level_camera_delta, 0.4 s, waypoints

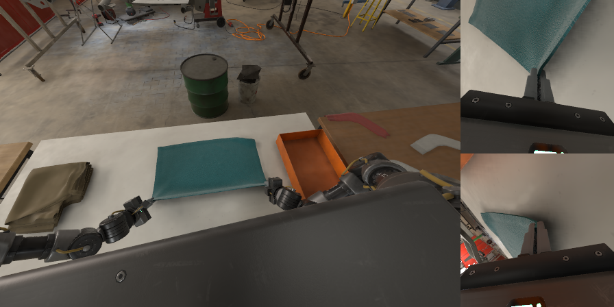R 187 745 282, -16 78 60, 6 61 -79, 3. L -378 745 199, 10 76 65, 44 55 -71, 3. Base. Head -12 58. Camera 778, 0 85 53, 100 0 0

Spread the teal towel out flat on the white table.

R502495485499500500519 L503495485499500499519 B500500500 E501500
